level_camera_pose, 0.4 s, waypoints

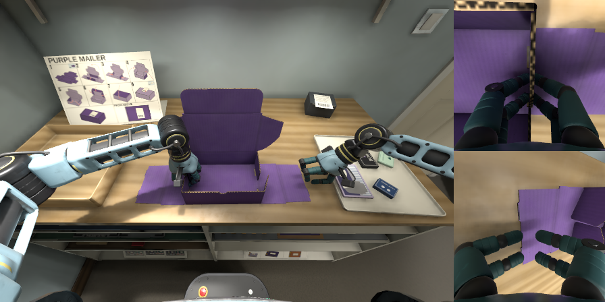R 269 485 302, -50 87 -1, -87 -50 -1, 15, tips 19 -16 109, 19 16 109, -19 16 109, -19 -16 109. L -131 492 302, 0 100 1, -100 0 -2, 0, tips 19 8 129, 19 -4 129, -19 -5 130, -19 6 130. Base. Head 0 49. Camera 510, 0 75 66, 100 0 0
R567621325450587499413450499015t500500500i500500500m500500500r500500500 L467623326500600501400500498000t500500500i500500500m500500500r500500500 B500500500 E500500

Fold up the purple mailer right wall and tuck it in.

R566627326450587499413450499016 L467626325500600500400500498000t500474484i500536470m500538470r500461469 E500499
